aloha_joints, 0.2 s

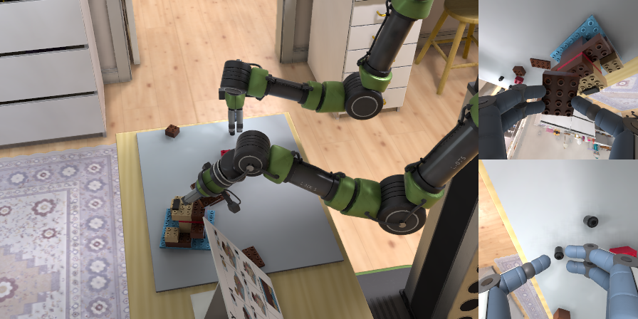R joints 11 7 99 -41 -100 -103, 488 -375 40, 0 0 -100, 14 99 0, 19, tips 0 -18 129, 12 17 131, -12 17 131. L joints -18 17 98 -2 -72 -126, 622 -19 148, 11 -55 -83, 92 38 -13, 33, tips 0 26 129, 12 -24 131, -12 -24 130. Torso joints 692. Base. Camera 733 989 1200, -14 -72 -68, -98 19 0
[-0.309, 0.304, 1.718, -0.039, -1.255, -2.193, 0.26, 0.000, 0.026, 0.129, 0.012, -0.024, 0.131, -0.012, -0.024, 0.130, 0.198, 0.125, 1.725, -0.712, -1.746, -1.791, 0.15, 0.000, -0.018, 0.129, 0.012, 0.017, 0.131, -0.012, 0.017, 0.131, 0.692, 0.000, 0.000, 0.000]

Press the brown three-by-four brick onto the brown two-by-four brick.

[-0.383, 0.422, 1.609, -0.099, -1.250, -2.695, 0.14, 0.000, 0.012, 0.122, 0.012, -0.014, 0.127, -0.012, -0.014, 0.126, 0.198, 0.125, 1.726, -0.712, -1.746, -1.792, 0.15, 0.000, -0.019, 0.129, 0.012, 0.017, 0.131, -0.012, 0.017, 0.131, 0.692, 0.000, 0.000, 0.000]
